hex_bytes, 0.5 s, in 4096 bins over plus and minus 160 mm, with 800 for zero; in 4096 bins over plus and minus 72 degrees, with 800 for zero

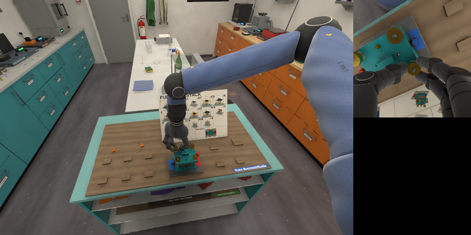R -3 624 459, -1 100 1, -92 -1 38, 11, tips 0 -18 176, 15 16 178, -15 16 178. Base. Head -4 42. Camera 753, 0 67 74, 100 0 0

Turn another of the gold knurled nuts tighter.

7FF80B7A5808800884E1B80066B8B180093A86C800949876800800800800800
